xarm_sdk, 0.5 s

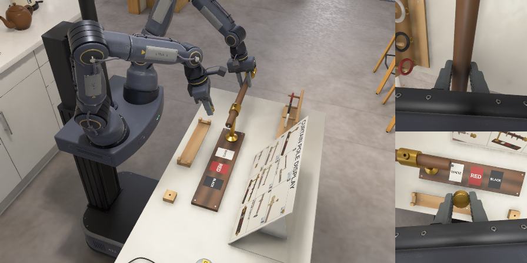R 435 -41 264, 33 9 -94, 26 -96 0, 26. L 499 283 173, 31 -1 -95, -95 0 -31, 27. Base. Camera 682 -939 1022, -22 69 -68, 94 33 3
right.set_servo_cartesian([435.4, -41.0, 264.2, -179.7, -20.1, 15.1])
right.set_gripper_position(203)
left.set_servo_cartesian([499.2, 283.3, 173.1, -161.8, -0.6, -90.1])
left.set_gripper_position(210)
base.move(0.0, 0.0, 0.0)

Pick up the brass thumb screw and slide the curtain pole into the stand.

right.set_servo_cartesian([435.5, -41.3, 264.3, -179.7, -20.1, 15.1])
right.set_gripper_position(2)
left.set_servo_cartesian([499.9, 175.3, 174.5, -162.1, -1.3, -90.6])
left.set_gripper_position(2)
base.move(0.1, 0.1, 0.0)
